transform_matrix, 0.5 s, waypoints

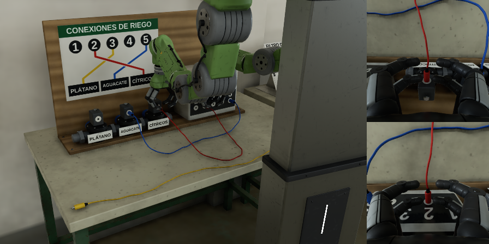R 628 -32 87, 0 0 -100, -18 98 0, 28, tips 18 -22 130, 18 22 131, -18 17 128, -18 -18 128. L 579 208 131, 1 0 -100, -16 99 -1, 28, tips 18 22 131, 18 -22 131, -18 -17 128, -18 17 128. Base. Camera -801 646 704, 85 -33 -40, -36 -93 1
right matrix: -0.984 -0.180 0.001 0.628 -0.180 0.984 0.001 -0.032 -0.001 0.001 -1.000 0.087; gripper: 0.028; thumb: 0.018 -0.022 0.130; index: 0.018 0.022 0.131; middle: -0.018 0.017 0.128; ring: -0.018 -0.018 0.128
left matrix: -0.987 -0.164 0.005 0.579 -0.164 0.987 -0.004 0.208 -0.004 -0.005 -1.000 0.131; gripper: 0.028; thumb: 0.018 0.022 0.131; index: 0.018 -0.022 0.131; middle: -0.018 -0.017 0.128; ring: -0.018 0.017 0.128
base: 0.000 0.000 0.000

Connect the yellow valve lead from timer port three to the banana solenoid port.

right matrix: -0.975 0.222 -0.007 0.509 0.222 0.975 0.002 -0.075 0.008 0.000 -1.000 0.100; index: 0.018 0.022 0.130; middle: -0.018 0.022 0.131; ring: -0.018 -0.021 0.130
left matrix: -0.847 -0.531 -0.002 0.426 -0.531 0.847 0.000 0.317 0.002 0.001 -1.000 0.125; thumb: 0.018 0.022 0.130; middle: -0.018 -0.022 0.131; ring: -0.018 0.022 0.131
